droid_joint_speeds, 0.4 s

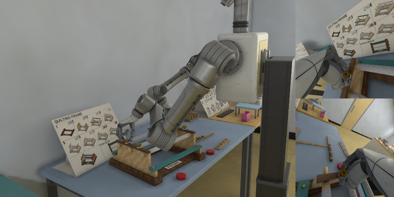R joints 61 49 -86 100 89 -100 -152, 513 -299 182, -1 0 -100, -80 -59 0, 23, tips 15 29 134, 26 68 136, 6 68 136, -11 44 71. L joints 31 13 -52 93 -5 -96 83, 618 66 183, 0 0 -100, -89 -45 0, 22, tips 15 -30 134, 26 -69 136, 7 -69 136, -11 -43 71. Torso joints 930. Base. Camera -211 1291 739, 48 -85 -22, -87 -49 -3

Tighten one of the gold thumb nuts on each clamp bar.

[-0.10, 0.05, 0.24, -0.24, 0.39, 0.14, 0.58, 0.94, 0.000, 0.012, -0.002, 0.000, -0.006, -0.003, 0.000, -0.004, -0.002, 0.000, 0.000, -0.012, 0.02, 0.37, -0.14, 0.26, 0.37, 0.61, -0.64, 0.95, 0.000, -0.015, -0.003, -0.002, 0.008, -0.002, 0.000, 0.007, -0.004, 0.000, 0.000, -0.012, 0.003, 0.000, 0.000, 0.000]
